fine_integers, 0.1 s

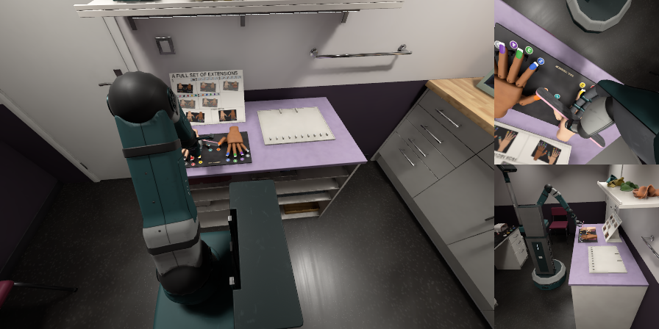R 101 -571 135, -9 -93 -35, 23 32 -92, 12, tips 15 32 124, 22 59 125, 4 59 125. Base. Head -95 52. Camera -67 98 781, -6 -62 -78, -100 9 0
10119,-57059,13452,3806,25049,-17592,1210,1543,3182,12368,2170,5869,12509,396,5916,12492,0,0,0,-16604,9013

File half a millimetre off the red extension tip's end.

11028,-55142,12641,3394,25047,-17542,38,1766,5662,11375,2027,4305,11878,469,5010,12112,-2,0,-1,-16598,9013
